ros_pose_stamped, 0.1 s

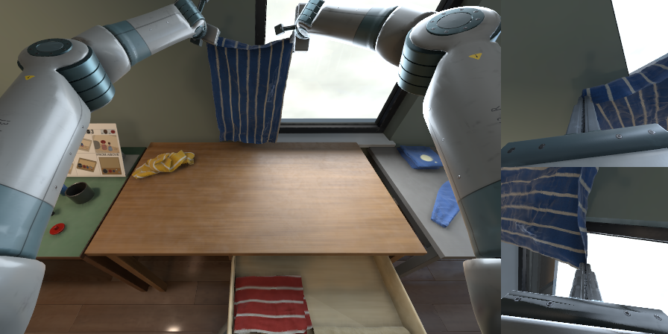R 1034 -170 1403, 93 0 -37, 37 0 93, 2. L 1033 171 1404, 93 0 -36, -13 -94 -33, 3. Base. Head 0 45. Camera 141 0 1579, 70 0 -71, 0 -100 0
right_pose: {position: {x: 1.0339, y: -0.1704, z: 1.4033}, orientation: {x: 0.584, y: 0.584, z: 0.400, w: 0.397}}
right_gripper: {position: 0.0020}
left_pose: {position: {x: 1.0332, y: 0.1711, z: 1.4036}, orientation: {x: -0.812, y: 0.149, z: -0.555, w: 0.100}}
left_gripper: {position: 0.0029}
base: {forward: 0.0000, left: 0.0000, turn_left: 0.000}
head: {pan: 0.001, tilt: 0.787}

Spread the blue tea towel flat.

right_pose: {position: {x: 1.0517, y: -0.1704, z: 1.3950}, orientation: {x: 0.575, y: 0.575, z: 0.413, w: 0.411}}
right_gripper: {position: 0.0000}
left_pose: {position: {x: 1.0507, y: 0.1716, z: 1.3948}, orientation: {x: -0.800, y: 0.141, z: -0.574, w: 0.102}}
left_gripper: {position: 0.0048}
base: {forward: 0.0000, left: 0.0001, turn_left: 0.000}
head: {pan: 0.001, tilt: 0.784}
